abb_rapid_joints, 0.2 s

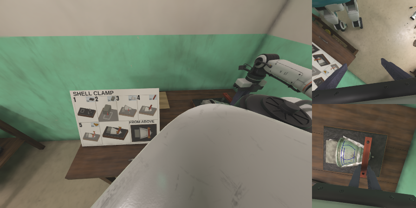R joints 96 134 -96 82 -94 88 -5, 22 -725 117, 0 0 -100, -73 -69 0, 21. L joints 116 40 -97 95 -70 98 -124, 461 191 307, 0 0 -100, 0 100 0, 128. Torso joints 386. Base. Head -52 44. Camera 121 -65 559, 44 -57 -69, -79 -62 0
T_ROB_R: MoveAbsJ [96.2,133.7,-95.8,81.9,-94.0,88.2,-4.8], vmax, fine, tool0;
T_ROB_R: g_MoveTo 21.0;
T_ROB_L: MoveAbsJ [115.6,39.7,-96.7,94.9,-69.5,98.1,-124.4], vmax, fine, tool0;
T_ROB_L: g_MoveTo 128.0;
Set_torso [386.2];
Set_base [0.0,0.0,0.0];
Set_head [-51.9,44.0];

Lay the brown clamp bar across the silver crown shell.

T_ROB_R: MoveAbsJ [96.5,133.7,-96.8,81.8,-94.1,87.4,-4.8], vmax, fine, tool0;
T_ROB_R: g_MoveTo 0.0;
